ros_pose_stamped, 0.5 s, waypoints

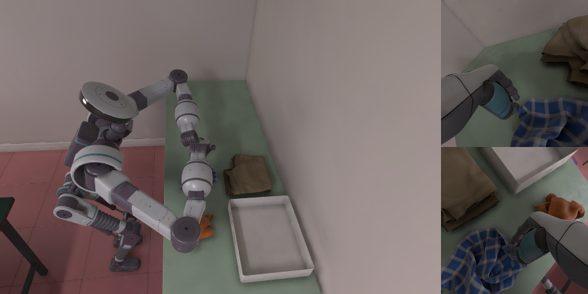R 552 -48 100, -19 52 -83, 30 -78 -56, 0, tips 22 54 150, 30 70 153, 6 67 152. L 593 176 62, 0 3 -100, -62 -79 -2, 5, tips 21 -45 153, 31 -71 155, 6 -70 154. Base. Camera 450 -1121 1371, 14 71 -69, 99 -13 6
right_pose: {position: {x: 0.5516, y: -0.0484, z: 0.1005}, orientation: {x: -0.941, y: -0.171, z: 0.048, w: 0.287}}
right_gripper: {position: 0.0000}
right_thumb: {thumb_x: 0.0224, thumb_y: 0.0535, thumb_z: 0.1503}
right_index: {index_x: 0.0298, index_y: 0.0696, index_z: 0.1533}
right_middle: {middle_x: 0.0064, middle_y: 0.0671, middle_z: 0.1524}
left_pose: {position: {x: 0.5927, y: 0.1763, z: 0.0624}, orientation: {x: -0.945, y: 0.326, z: 0.003, w: 0.013}}
left_gripper: {position: 0.0054}
left_thumb: {thumb_x: 0.0210, thumb_y: -0.0448, thumb_z: 0.1525}
left_index: {index_x: 0.0305, index_y: -0.0709, index_z: 0.1545}
left_middle: {middle_x: 0.0060, middle_y: -0.0704, middle_z: 0.1540}
base: {forward: 0.0000, left: 0.0000, turn_left: 0.000}

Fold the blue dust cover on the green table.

right_pose: {position: {x: 0.5515, y: -0.0483, z: 0.1005}, orientation: {x: -0.941, y: -0.171, z: 0.047, w: 0.286}}
right_thumb: {thumb_x: 0.0237, thumb_y: 0.0684, thumb_z: 0.1442}
right_index: {index_x: 0.0289, index_y: 0.0569, index_z: 0.1484}
right_middle: {middle_x: 0.0066, middle_y: 0.0633, middle_z: 0.1504}
left_pose: {position: {x: 0.5951, y: 0.1761, z: 0.0559}, orientation: {x: -0.955, y: 0.296, z: 0.000, w: 0.015}}
left_gripper: {position: 0.0183}
left_thumb: {thumb_x: 0.0211, thumb_y: -0.0378, thumb_z: 0.1532}
left_index: {index_x: 0.0297, index_y: -0.0779, index_z: 0.1545}
left_middle: {middle_x: 0.0060, middle_y: -0.0789, middle_z: 0.1542}
